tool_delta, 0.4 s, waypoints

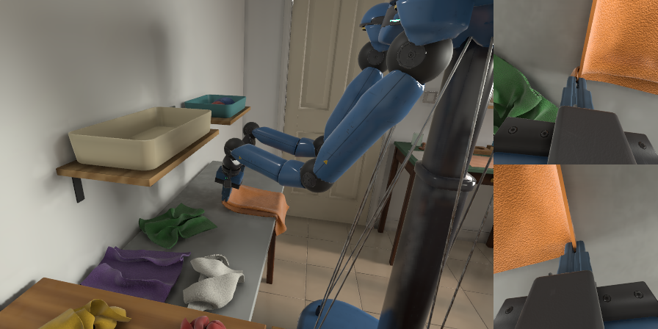R -27 510 1184, -25 96 -14, -95 -21 21, 4. L -70 509 996, -16 96 23, 95 21 -21, 3. Base. Camera 577, 1 35 94, 100 -2 0

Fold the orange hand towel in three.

R500516497497500500502 L498485498503500501497 B500500500
